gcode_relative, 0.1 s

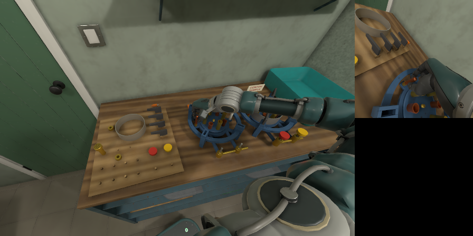R 456 -328 101, 7 2 -100, 99 14 7, 4, tips 16 33 124, 17 59 126, 7 45 62, -10 43 56, -22 42 51. Base. Head -28 48. Camera 121 -42 582, 59 -31 -75, -47 -88 0

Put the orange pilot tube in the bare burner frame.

G91 G1 X0.4 Y0.0 Z5.3 A0.0 B0.0 C0.0 S12.6
M100 (thumb) -0.7 -2.0 0.0
M100 (index) -0.5 3.0 -0.5
M100 (middle) 0.0 0.0 1.0
M100 (ring) -0.2 -0.4 2.2
M100 (little) -0.5 -0.1 1.7
